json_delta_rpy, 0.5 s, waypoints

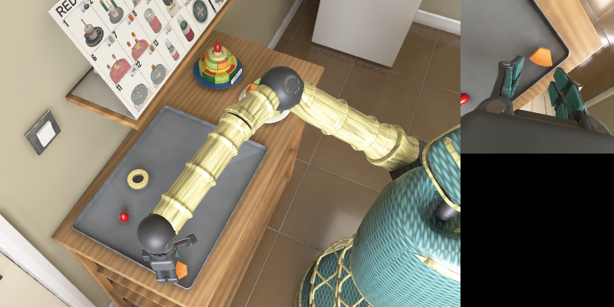R 713 244 915, 0 -1 -100, -28 96 -1, 58. Camera 481 570 2036, 11 -53 -84, -97 -22 1

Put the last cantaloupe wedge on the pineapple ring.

{"arm": {"position": {"x": -0.3, "y": -0.6, "z": -17.0}}}
